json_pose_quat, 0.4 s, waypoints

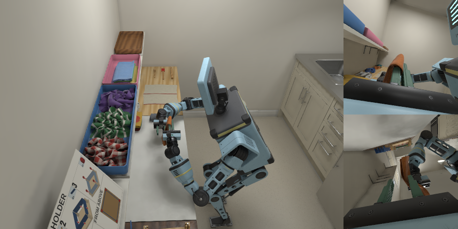R 512 -55 164, 1 100 1, -100 1 1, 39. L 448 -5 305, 0 -94 34, -100 1 1, 5. Base. Camera 516 1232 1348, -5 -78 -62, -100 4 2
{"right": {"position": [0.512, -0.055, 0.164], "rotation": [0.503, -0.492, 0.505, 0.501], "gripper": 0.039}, "left": {"position": [0.448, -0.005, 0.305], "rotation": [0.583, 0.409, -0.404, 0.574], "gripper": 0.005}, "base": [0.000, 0.000, 0.000]}

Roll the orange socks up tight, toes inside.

{"right": {"position": [0.507, -0.100, 0.180], "rotation": [0.499, -0.495, 0.505, 0.501], "gripper": 0.043}, "left": {"gripper": 0.007}}
